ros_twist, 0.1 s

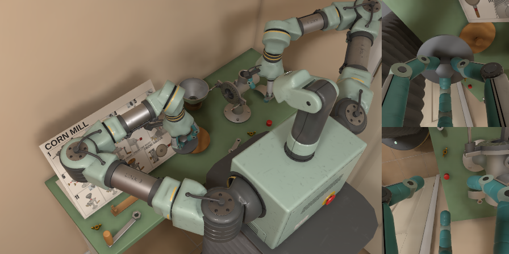R 346 -273 239, 0 0 -100, 78 -62 0, 68, tips 0 -42 146, 37 21 146, -36 21 147. L 382 54 201, 1 -20 -98, 100 -2 1, 17, tips 0 17 146, 15 -9 146, -14 -8 146. Base. Camera -216 516 1227, 48 -39 -79, -63 -77 0

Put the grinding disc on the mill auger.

right_twist: {linear: {x: 0.000, y: 0.003, z: 0.001}, angular: {x: 0.00, y: 0.00, z: 0.00}}
right_gripper: {position: 0.068}
right_thumb: {thumb_x: 0.000, thumb_y: 0.000, thumb_z: 0.000}
right_index: {index_x: 0.000, index_y: 0.000, index_z: 0.000}
right_middle: {middle_x: 0.000, middle_y: 0.000, middle_z: 0.000}
left_twist: {linear: {x: 0.020, y: -0.074, z: 0.216}, angular: {x: -0.42, y: -0.10, z: -0.13}}
left_gripper: {position: 0.019}
left_thumb: {thumb_x: 0.000, thumb_y: 0.000, thumb_z: 0.000}
left_index: {index_x: 0.000, index_y: 0.000, index_z: 0.000}
left_middle: {middle_x: 0.000, middle_y: 0.000, middle_z: 0.000}
cmd_vel: {linear: {x: 0.000, y: 0.000}, angular: {z: 0.00}}
